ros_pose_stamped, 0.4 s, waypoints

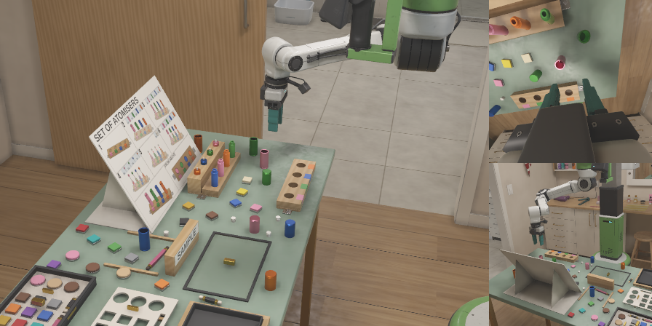R 720 -183 943, 0 0 -100, 5 -100 0, 46. Base. Camera 258 1530 1804, 27 -83 -49, -95 -32 2
pose: {position: {x: 0.7204, y: -0.1831, z: 0.9429}, orientation: {x: -1.000, y: -0.026, z: 0.002, w: 0.002}}
gripper: {position: 0.0459}
base: {forward: 0.0000, left: 0.0000, turn_left: 0.000}

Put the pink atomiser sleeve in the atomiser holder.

pose: {position: {x: 0.7426, y: -0.1587, z: 0.8759}, orientation: {x: -0.999, y: -0.033, z: 0.001, w: 0.001}}
base: {forward: 0.0001, left: 0.0000, turn_left: 0.000}
